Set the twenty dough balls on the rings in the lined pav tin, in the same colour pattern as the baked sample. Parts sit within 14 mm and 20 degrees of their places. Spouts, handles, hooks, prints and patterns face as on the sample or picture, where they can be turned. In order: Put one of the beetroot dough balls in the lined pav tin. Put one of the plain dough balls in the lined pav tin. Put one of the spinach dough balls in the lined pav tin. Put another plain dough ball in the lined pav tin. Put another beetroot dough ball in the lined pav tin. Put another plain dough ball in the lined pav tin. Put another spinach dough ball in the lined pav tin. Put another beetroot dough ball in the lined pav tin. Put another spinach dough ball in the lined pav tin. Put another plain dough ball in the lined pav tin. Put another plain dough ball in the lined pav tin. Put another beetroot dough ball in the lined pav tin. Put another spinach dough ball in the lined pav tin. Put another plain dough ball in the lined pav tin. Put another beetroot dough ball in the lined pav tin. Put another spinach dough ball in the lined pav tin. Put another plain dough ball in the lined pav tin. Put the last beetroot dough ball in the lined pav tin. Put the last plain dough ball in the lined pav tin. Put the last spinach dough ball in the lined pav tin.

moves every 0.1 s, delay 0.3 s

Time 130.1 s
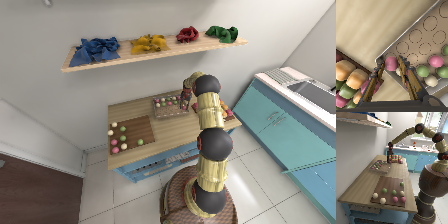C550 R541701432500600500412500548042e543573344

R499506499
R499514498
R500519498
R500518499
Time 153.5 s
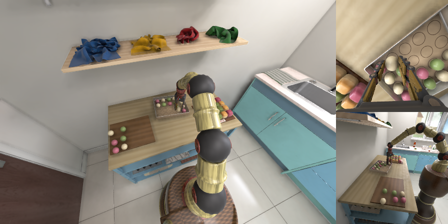C550 R527700428500600499409500540042e536572342

hold
hold
R499498499
R498498499
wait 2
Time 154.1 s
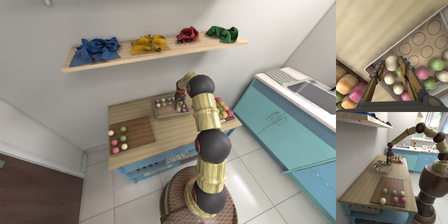C550 R527701428500600500409500540042e536572342

hold
R500507498
R500515498
R500520499
R500518500
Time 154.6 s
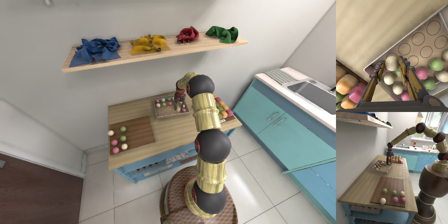C550 R527701428500600500409500540042e536572342

R500513498
R500505498501500500508
R500501498
hold
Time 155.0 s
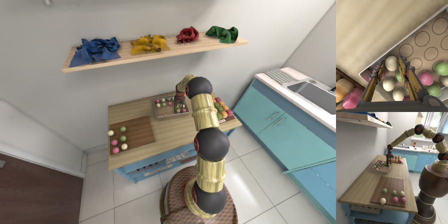C550 R527709428500600499409500540042e535577345

hold
hold
hold
hold
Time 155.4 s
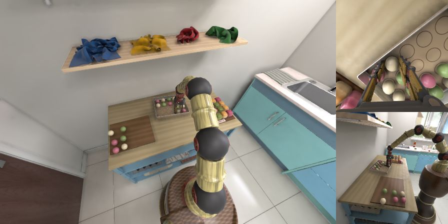C550 R527711428500600500409500540047e535577345

hold
R500489499
R499480499
R496470496
R489467492500500500505
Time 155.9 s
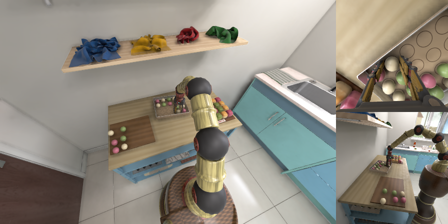C550 R527711428500600500409500540050e535577345

R474472484
R460483475
R453491471
R452495470
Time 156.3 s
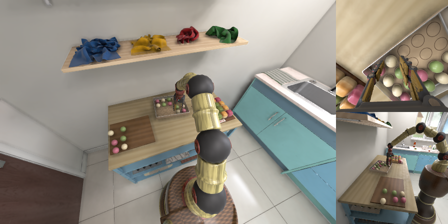C550 R525700427500600500409500540050e534571340

R453498470
R454498470
R454498470
R453498470
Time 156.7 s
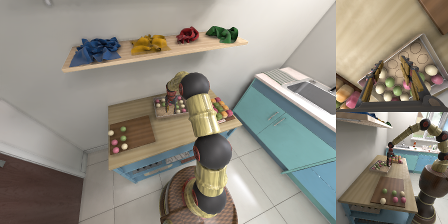C550 R506695416501600500409500540056e526564333

R453499470
R454499471
R455498471
R455498470499499501500
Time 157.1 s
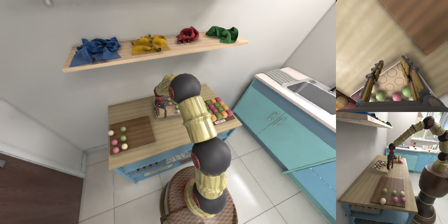C550 R485695403501600500409501540055e516561326

R454498470
R454498471
R454498471500500501500
R454498470
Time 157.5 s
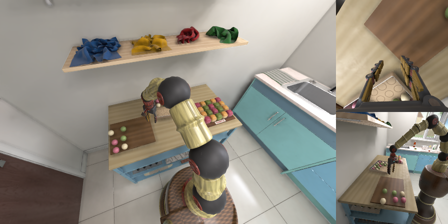C550 R465695390501600500408501540055e507560320

R454498470
R454498471
R454499471
R455499471
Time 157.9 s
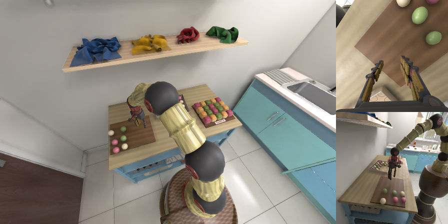C550 R444695377501600500408501540055e497561314

R455498471
R454498470
R454499470500499501500
R456502472
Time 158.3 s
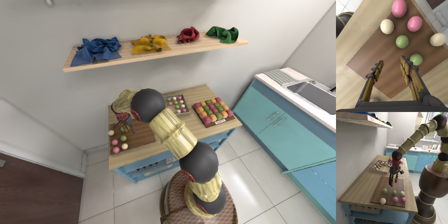C550 R423695365501600500408500540055e487564309

R464503477
R473504482
R486503490
R496502496
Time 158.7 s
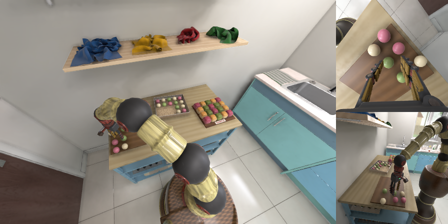C550 R403696352501600500408500539055e476569304

hold
hold
hold
hold
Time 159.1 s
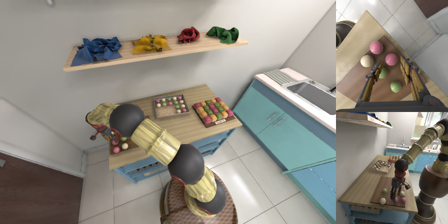C550 R395698347500600500408500539055e472572302

hold
hold
R503498500
hold
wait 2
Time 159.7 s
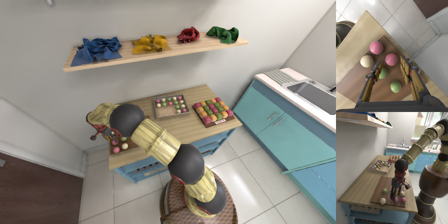C550 R395698347500600500408500539055e472572302

R502506498
R502514498
R503519498
R502518499
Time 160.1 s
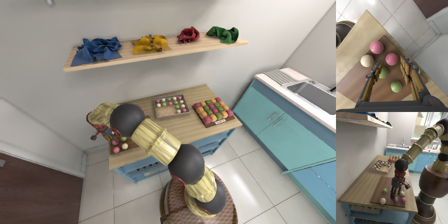C550 R395698347500600500408500539055e472572302

R502512499
R501505499
hold
hold
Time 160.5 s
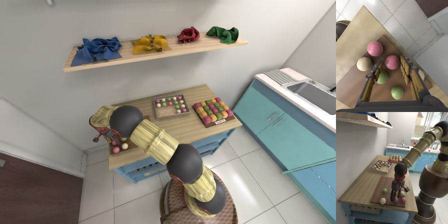C550 R396707347500600500408500539055e470576303

R501498500500500500489
hold
hold
hold
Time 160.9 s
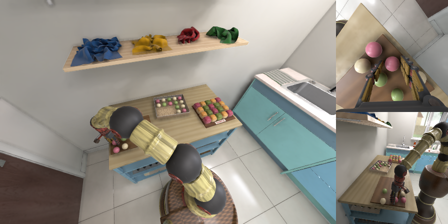C550 R396708347500600500408500539056e469577303

hold
hold
hold
R502498499500500500497
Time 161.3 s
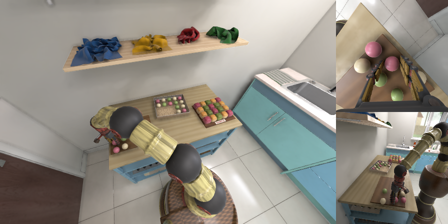C550 R396708347500600500408500539050e469577304

hold
hold
hold
hold
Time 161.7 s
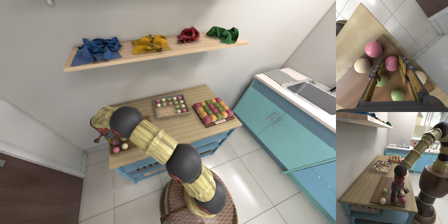C550 R396708347500600500408500539044e469577304

hold
hold
R501490499
R502481500
R505472503
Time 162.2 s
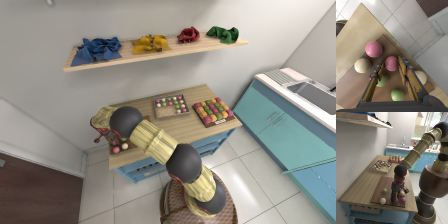C550 R396708347500600500408500539042e469577304

R512470508
R524476519
R537486528
R543494533
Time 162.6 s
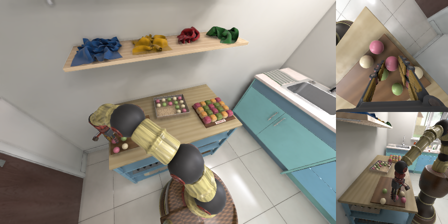C550 R397700348500600500408500539042e472573303

R542496534
R541497533
R541498532
R542498532
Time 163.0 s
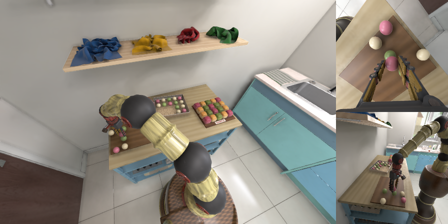C550 R412696361500600500408500539042e480567307

R542498533
R542498533500501500500
R543498532
R542498533
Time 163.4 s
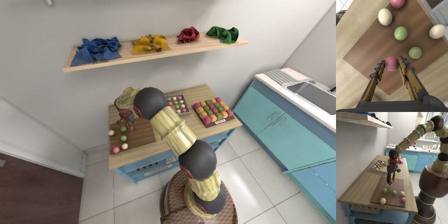C550 R430695375500600500408500539042e489565313

R542498532
R542498532
R542498533
R542498533
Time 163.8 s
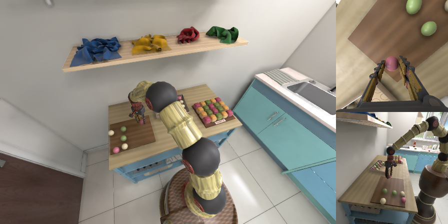C550 R448695390499600499408500540042e498565320

R541498533
R542498533
R542498533
R542498533
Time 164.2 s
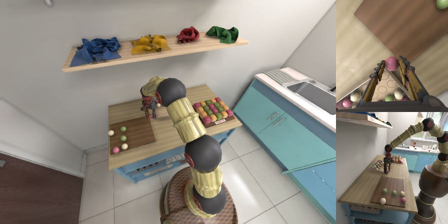C550 R466695405499600499408500540042e506566328

R542499532501501500500
R542499532
R542499532
R541501533
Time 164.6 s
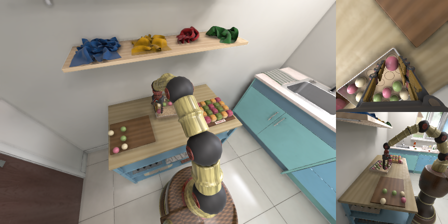C550 R483695419500600499408500540042e514570335

R540504531
R533507525
R523509517
R512507508
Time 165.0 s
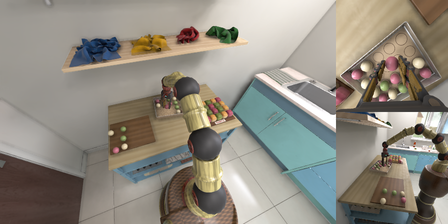C550 R501697434499600499409500540042e522576343

R504503502
hold
hold
hold
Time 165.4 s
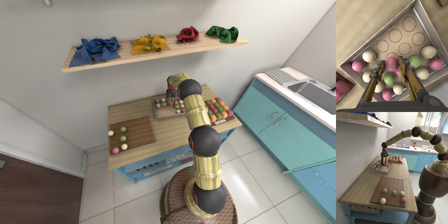C550 R509700440499600499409500540042e527582349

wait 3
R500499499
hold
R500498498
hold
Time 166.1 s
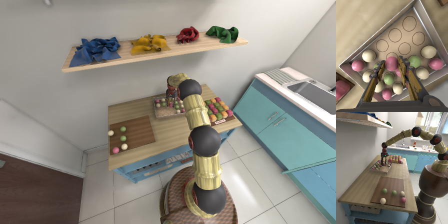C550 R509701441500600500409500540042e527582349

hold
R501506499
R501514500
R501519499
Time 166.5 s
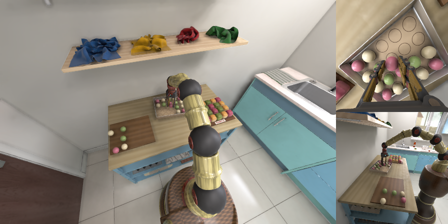C550 R509701440500600500409500541042e527582349

R501518499
R501512498
R501506498501500500509
hold
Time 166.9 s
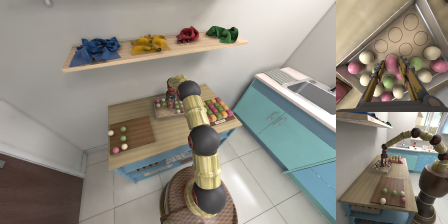C550 R509706441500600499409500541042e527585351

hold
hold
hold
hold
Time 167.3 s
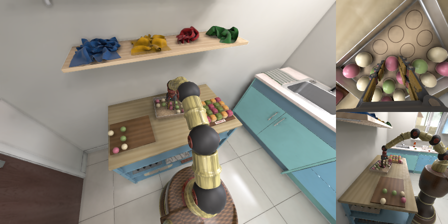C550 R509711441500600500409500541042e526587351

hold
hold
R500490499
R500480499
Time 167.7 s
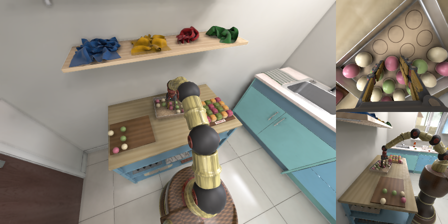C550 R509711441500600500409500540051e526587351

R497470496
R491467490500500500505
R477473479
R464483468
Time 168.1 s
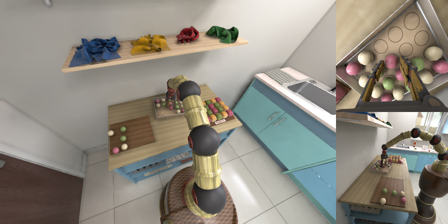C550 R509705440500600500409500541051e527585350

R458492463
R458495463
R458498463499500500500
R459498464
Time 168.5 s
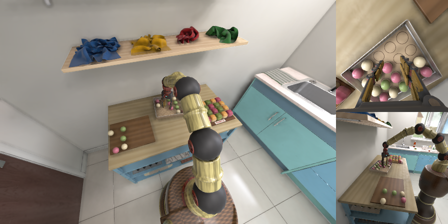C550 R497696430500600501409499540056e522575343

R459498464
R460498463
R460498463
R459498463499499501500
